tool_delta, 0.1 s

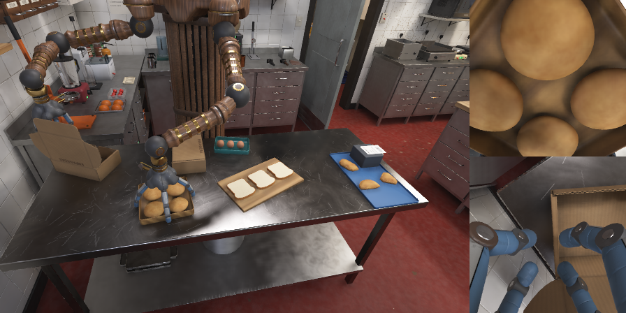R -842 687 1076, 1 100 5, 44 4 -90, 44, tips 0 -32 179, 32 0 179, 0 31 179, -32 0 179. L -272 827 791, 1 100 1, -30 0 95, 195, tips 0 120 172, 121 0 171, 0 -118 172, -119 0 173. Base. Camera 1723, 2 59 81, 100 -4 0

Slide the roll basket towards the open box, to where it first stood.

R500500500500500500499i500500500m500500500r500500500 L529511501500500500499t500494503i489499505m500510504r512499505 B500500500
